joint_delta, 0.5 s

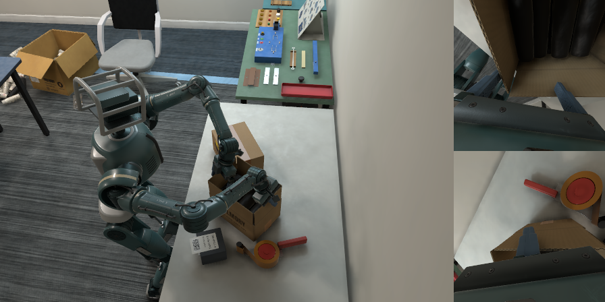R joints 100 31 -107 79 85 -65 -84, 621 -167 212, 37 3 -93, -66 -69 -29, 0. L joints 114 3 -117 85 -46 68 93, 404 -58 228, -22 -11 -97, 47 -88 0, 110. Torso joints 392. Base. Camera 445 -1048 1496, 0 68 -73, 100 -3 -4

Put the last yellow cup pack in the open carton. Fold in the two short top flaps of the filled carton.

R481506534502566489485501 L472462500410502527472501 B500500500
